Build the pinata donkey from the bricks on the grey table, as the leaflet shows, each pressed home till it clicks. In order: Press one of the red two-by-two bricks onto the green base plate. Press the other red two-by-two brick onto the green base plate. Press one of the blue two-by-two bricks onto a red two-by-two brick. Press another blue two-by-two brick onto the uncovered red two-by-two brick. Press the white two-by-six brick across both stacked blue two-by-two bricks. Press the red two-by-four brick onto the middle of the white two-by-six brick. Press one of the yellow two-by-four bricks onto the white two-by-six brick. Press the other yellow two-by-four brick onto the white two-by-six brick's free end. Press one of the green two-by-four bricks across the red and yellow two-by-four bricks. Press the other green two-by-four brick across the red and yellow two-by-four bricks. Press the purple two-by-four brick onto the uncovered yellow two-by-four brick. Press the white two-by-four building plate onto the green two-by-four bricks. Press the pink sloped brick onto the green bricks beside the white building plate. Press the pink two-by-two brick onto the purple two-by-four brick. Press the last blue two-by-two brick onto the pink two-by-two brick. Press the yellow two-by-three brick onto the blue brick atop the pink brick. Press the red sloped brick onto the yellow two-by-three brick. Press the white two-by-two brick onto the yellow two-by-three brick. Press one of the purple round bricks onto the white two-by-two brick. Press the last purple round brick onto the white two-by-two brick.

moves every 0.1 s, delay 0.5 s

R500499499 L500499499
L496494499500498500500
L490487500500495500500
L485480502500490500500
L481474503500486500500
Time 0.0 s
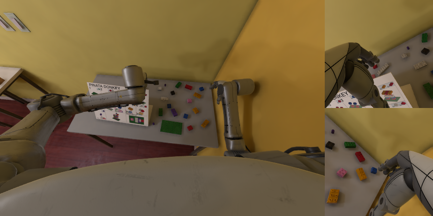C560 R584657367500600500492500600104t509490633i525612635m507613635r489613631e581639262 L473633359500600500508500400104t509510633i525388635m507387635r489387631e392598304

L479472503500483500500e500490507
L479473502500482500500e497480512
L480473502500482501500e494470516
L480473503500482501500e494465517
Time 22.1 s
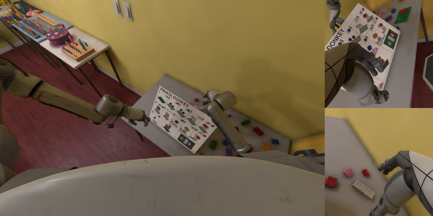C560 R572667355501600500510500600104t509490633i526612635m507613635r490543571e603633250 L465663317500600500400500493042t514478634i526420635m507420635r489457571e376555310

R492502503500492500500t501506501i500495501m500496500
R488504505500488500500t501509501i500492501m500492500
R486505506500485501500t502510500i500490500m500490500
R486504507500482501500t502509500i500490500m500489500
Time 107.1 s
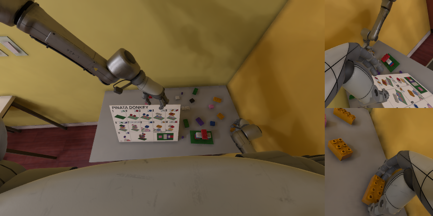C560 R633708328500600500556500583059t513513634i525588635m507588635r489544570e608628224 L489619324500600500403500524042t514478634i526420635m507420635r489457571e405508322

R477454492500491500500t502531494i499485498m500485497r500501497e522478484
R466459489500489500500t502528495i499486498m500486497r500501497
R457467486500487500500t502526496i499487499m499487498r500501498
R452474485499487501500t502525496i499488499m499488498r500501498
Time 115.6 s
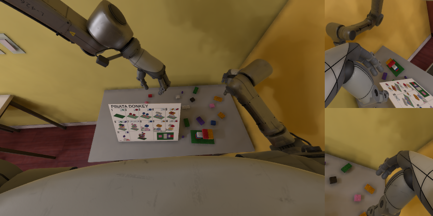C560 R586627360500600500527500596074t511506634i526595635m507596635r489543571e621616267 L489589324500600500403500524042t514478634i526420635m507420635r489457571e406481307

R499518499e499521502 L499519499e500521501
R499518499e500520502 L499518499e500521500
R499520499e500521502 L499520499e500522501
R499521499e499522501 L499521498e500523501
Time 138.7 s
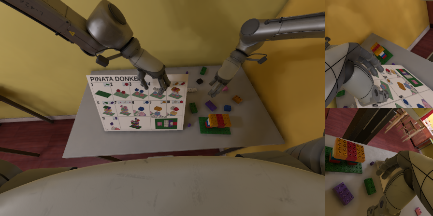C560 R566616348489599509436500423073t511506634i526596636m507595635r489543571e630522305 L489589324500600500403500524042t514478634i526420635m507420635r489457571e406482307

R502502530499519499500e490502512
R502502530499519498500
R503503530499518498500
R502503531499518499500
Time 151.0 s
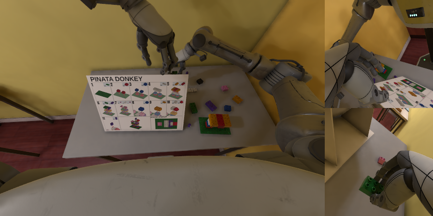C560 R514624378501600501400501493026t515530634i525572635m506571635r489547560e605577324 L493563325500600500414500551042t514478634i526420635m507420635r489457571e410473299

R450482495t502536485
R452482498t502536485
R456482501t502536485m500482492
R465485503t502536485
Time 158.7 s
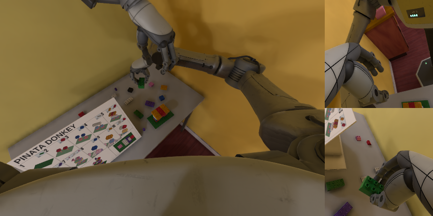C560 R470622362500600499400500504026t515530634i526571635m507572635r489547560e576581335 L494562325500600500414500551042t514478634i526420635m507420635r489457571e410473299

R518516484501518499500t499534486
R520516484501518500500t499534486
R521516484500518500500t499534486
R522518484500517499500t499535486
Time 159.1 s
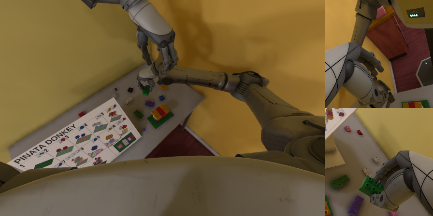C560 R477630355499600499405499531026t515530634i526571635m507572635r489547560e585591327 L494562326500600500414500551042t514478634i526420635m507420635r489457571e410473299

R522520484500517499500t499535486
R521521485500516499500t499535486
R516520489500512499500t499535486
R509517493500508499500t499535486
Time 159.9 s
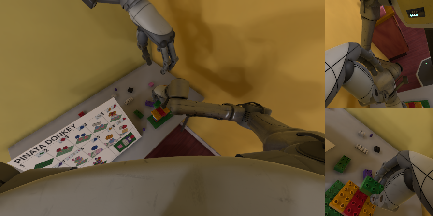C560 R494645343499600500433500574026t515530634i526571635m507571635r489547560e595613305 L494562326500600500414500551042t514478634i526420635m507420635r489457571e410473300

Rt499535486
R500499499t499535486
R500500499t499534486
R500503498t499534486
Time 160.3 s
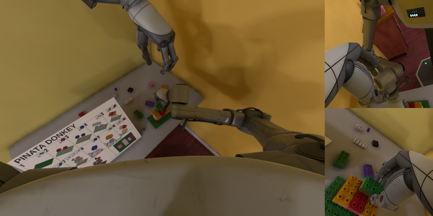C560 R496649342499600500437500577026t515530634i526571635m507571635r489547560e596617300 L494562326500600500414500551042t514478634i526420635m507420635r489457571e410473300

R500505498501500500500t499535486
R500505498t499535486
R500504499t499535486
R500502499t499535486
Rt499535486
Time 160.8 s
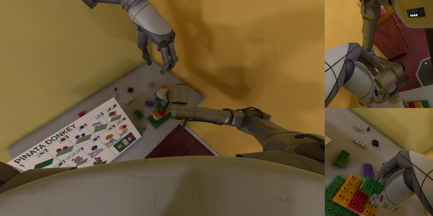C560 R496649342500600500437500577026t515530634i526571635m507571635r489547560e596616300 L494562326500600500414500551042t514478634i526420635m507420635r489457571e410473300

Rt499535486
Rt499535486
Rt499523492i498488496m500488495
R500500499t499506499i500497499m500497499
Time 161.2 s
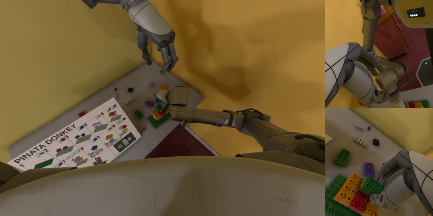C560 R496651342500600501437500577026t515530634i526571635m507571635r489547560e596617299 L494562326500600500414500551042t514478634i526420635m507420635r489457571e410473300

R500499499t500499500i500501500m500501500
hold
Ri500501500m500501500
Rt500500499i500501500
R500498499t500497500i500504500m500503500
R500492500t499494500i500506500m499506500r500498504
R501486498t499496500i500505500r500497507
R504486494i500502500m500502500r500497507
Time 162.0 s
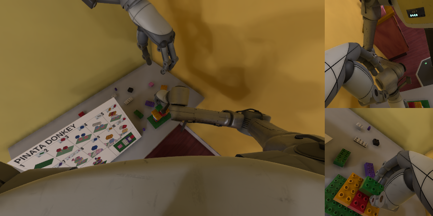C560 R496651342500600500437500577030t515527634i526573635m507573636r489547560e596617299 L494562326500600500414500551042t514478634i526420635m507420635r489457571e410473300

R506489490t500501500i500499500r500499506
R508495487r500500504
R508501487r500500503
R505504491
R502505496e504499499
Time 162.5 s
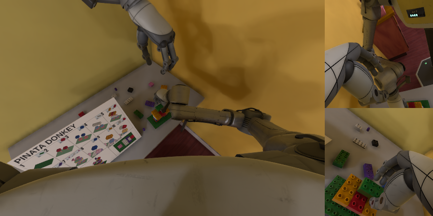C560 R496648342500600501437500577040t514523634i526579635m507579636r489545564e596617300 L494562326500600500414500551042t514478634i526420635m507420635r489457571e410473300

R501506498
R501507499
R501509498
R502511498
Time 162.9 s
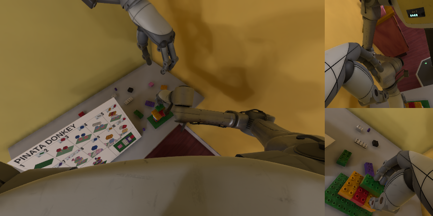C560 R499646337500600501437500577038t514524634i526578635m507578636r489544570e599617298 L494562326500600500414500551042t514478634i526420635m507420635r489457571e410473300

R502513498
R502514499
R503517499i499502501
R503519498497501498500
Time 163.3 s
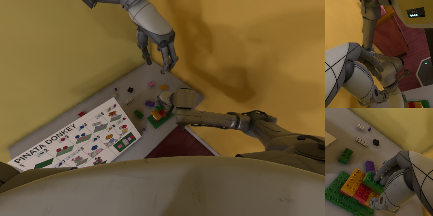C560 R500648337500600501437499577037t514524634i526577635m507577635r489544571e601617297 L494562326500600500414500551042t514478634i526420635m507420635r489457571e410473300

Ri499504502m500502503
Ri500504502m500502504
Ri500505502m500503504
Rm500503504
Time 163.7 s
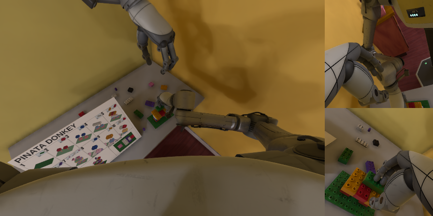C560 R500649337498600503436497577036t514524634i526576634m507577634r489544571e601617296 L494562326500600500414500551042t514478634i526420635m507420635r489457571e410473301

R503515498i500506502m500504504
R502502498i500507502
R500493499i500507502m500504504 L498501501
R499493500i500505501m500503503 L490507503500498500500e488508503
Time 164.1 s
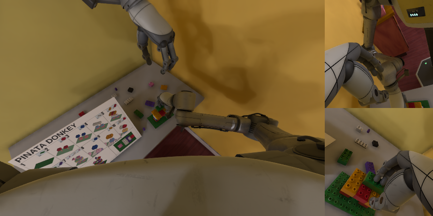C560 R500649338497600504437495577035t514524634i525575635m507576634r489544571e602618295 L494562327500600500414500551042t514478634i526420635m507420635r489457571e410473301

L481515504500495500500e478515505
Ri500501500m500498498 L470523506500492500500e468524506
Ri500497499m500497497 L463529508500490500500e462529504
Ri500496498 L459533511501488500500e460532501
R499497499i500496499 L459534513501486500500e459534498
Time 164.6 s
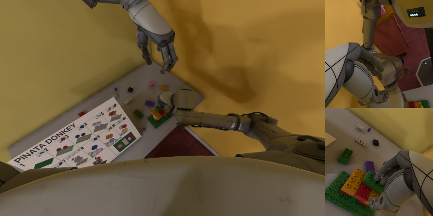C560 R500647337499600502437498578039t514524634i525579636m507579637r489544571e601617296 L493562326500600500414500551042t514478634i526420635m507420635r489457571e410473300

R498488499500499500500 L459534513500485500500e461534495
R491480500500498500500 L459534512500484500500e464533492
R476479502500497500500 L459534511500483501500e466534490
R461485503500496500500 L459534512500483501500e469531488
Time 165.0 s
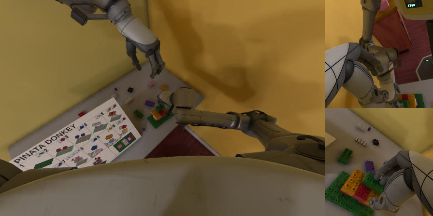C560 R500646336500600500437500578040t514524634i525581637m507579636r489544571e600617297 L482572329500600499409500541042t514478634i526420635m507420635r489457571e397482301

R452496504500494500500 L459534513500483500500e473528487
R450507504500494500500 L459534513501483500500e475528486
R452518504500494500500 L460534512501483501500e478526486
R456526503500494500500 L461534511501483501500e482523487
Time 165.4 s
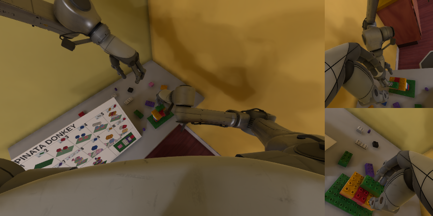C560 R499642336500600500436500577038t514524634i525577636m507578635r489544571e599615300 L465587335500600500402501520042t514478634i526420635m507420635r489457571e380496298

R466533502501494501500 L461534512500483500500e485522489
R476537502501495501500 L461534512500484500500
R487533501501497501500 L461533512501485501500
R496524500500498501500 L461533513501486501500
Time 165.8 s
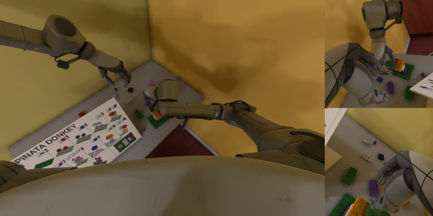C560 R480640338500600500430500572038t514524634i525577636m507578635r489544571e582616309 L447602341501600499400500495042t514478634i526420635m507420635r489457571e368509292

R500513499 L462532512501487501500
L465530510501489501500
L473523509501492500500
L482516506501495500500
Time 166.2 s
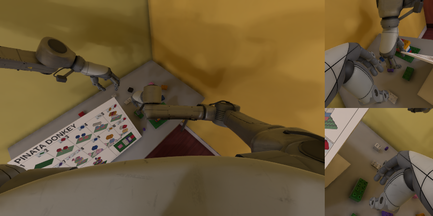C560 R464653340501600500425501566038t514524634i525577636m507578635r489544571e570618310 L430617346501600499405500470042t514478634i526420635m507420635r489457571e361519286

L492507502
hold
hold
hold
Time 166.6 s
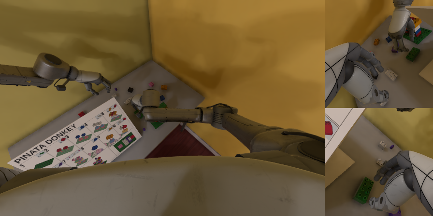C560 R463660340501600500423501564038t514524634i525577636m507578635r489544571e569620308 L413631352500600500412500453042t514478634i526420635m507420635r489457571e356528283

L501499499
Rt500499500i500501500m500501500
R499501499t499495500i500505500m500504500
R497502499t499492500i500508500m500508500
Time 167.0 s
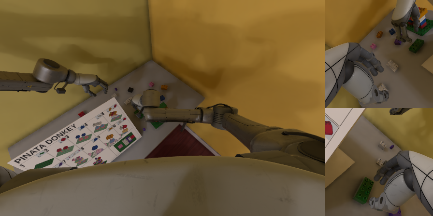C560 R463660340500600500423500564038t514524634i525577636m507578635r489544571e569620308 L408636353500600500414500449042t514478634i526420635m507420635r489457571e355532282

R496504499t498490500i500510500m500510500
R496505499t498489500i500511500m500511500
R496506499t498489500i500511500m500511500
R496507499t499492500i500508500m500508500
R497509499t499495500
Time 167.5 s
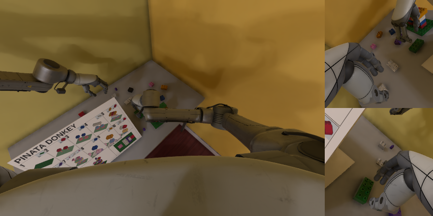C560 R463660340500600500423500564040t514523634i525579636m507579635r489544571e569620308 L408636353500600500414500449042t514478634i526420635m507420635r489457571e355532282

R497510499e497500499
R499510499
R500510499
R500510499
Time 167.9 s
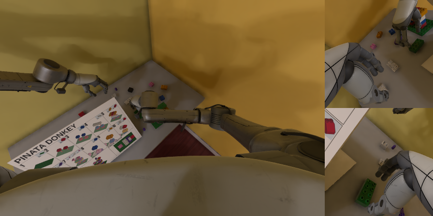C560 R461663340501600500423501564066t512510634i525592636m507592636r489544571e567621307 L408636353500600500414500449042t514478634i526420635m507420635r489457571e355532282

R500508500
R501506499
R501505499
R501503499
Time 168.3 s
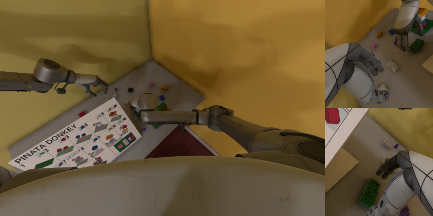C560 R459667340501600500423501564075t511505634i525596636m507596635r489544571e565622306 L408636353500600500414500449042t514478634i526420635m507420635r489457571e355533282

R501501499
hold
hold
R501500499m500499500
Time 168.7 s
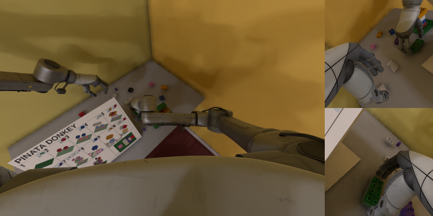C560 R459671340500600500423500564075t511505634i525596636m507596635r489544571e565623305 L408636353500600500414500449042t514478634i526420635m507420635r489457571e355533282

R501501499t501504500i500497500m500496500
Rt501507500i500494500m500492500
R500498500t502510500i500491500m500490500
Rt502510500i500490500m500495500
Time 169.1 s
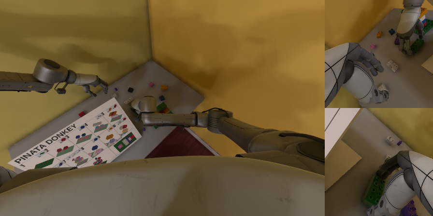C560 R459672340500600500423500564075t511505634i525596636m507596635r489544571e565623304 L408636353500600500414500449042t514478634i526420635m507420635r489457571e355533282

Rt500499500i500496500m500499500
Rt500506500m500496499
Rt501522497i499491499m500488497r500500498
Rt503538492i499484497m500482495r500500497
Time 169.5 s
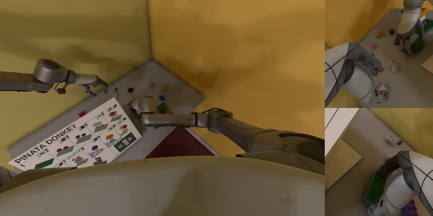C560 R459673340500600500423500564066t512510634i525592636m507591636r489544571e565624304 L408636353500600500414500449042t514478634i526420635m507420635r489457571e355533282

Rt504541490i499481497m499480495r500500497
Rt504542489i498479496m499478494r500500497
Rt504541489r500500497
Rt504540490r500500497
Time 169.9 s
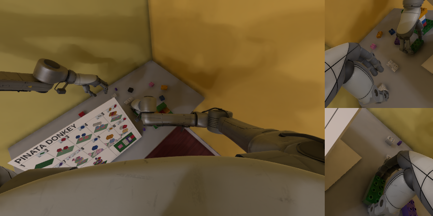C560 R459673340500600500423500564061t512511634i525588636m507588635r489544571e565623304 L408636353500600500414500449042t514478634i526420635m507420635r489457571e355533282

Rt503537491i499481497m499480495r500501497
Rt503533493i499483498m499482496r500501497e495510487
Rt502529494i499486498m500485497r500501497e489522471
Rt502526496i499487499m500486498r500501497e484526462
R501499498501500500500t501523496i499488499m500487498e479523460
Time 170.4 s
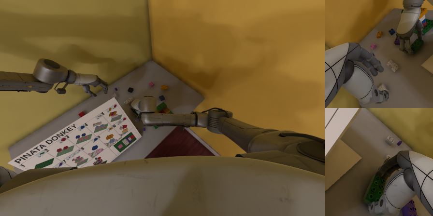C560 R459673340500600500423500564057t513514634i525587635m507587635r489544566e565624304 L408636353500600500414500449042t514478634i526420635m507420635r489457571e355533282

R501499499501500500500t501523497r500501499e476520459
R501500499t501523496r500501499e478515467
Rt502528495i499486498m499485496e487507483
Rt503534493i499484498m499482496
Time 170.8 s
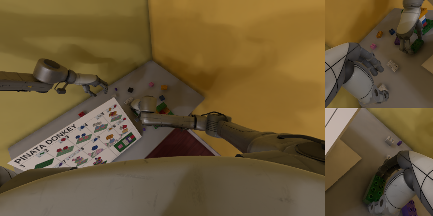C560 R459672340500600500423500564058t512514634i526587635m507587635r489545563e563628298 L408636353500600500414500449042t514478634i526420635m507420635r489457571e355532282

Rt503537491i498482497m499481495
Rt503538491m499480495
Rt503538491
R501492499t503537491m499481495e502497507
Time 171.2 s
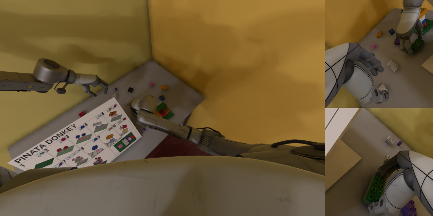C560 R459672340500600500423500564058t512513634i526587636m507587636r489546561e554636282 L408636354500600500414500449042t514478634i526420635m507420635r489457571e355532282

R501483499t503534492i499483497m500482495e507493517
R502473499500496500500t502531494i499485498m500483496e514486532
R504466499500490500500t502529494i499486498m500485496e520479541
R507464499500485500500t502527495i499487498m499486497e524474544
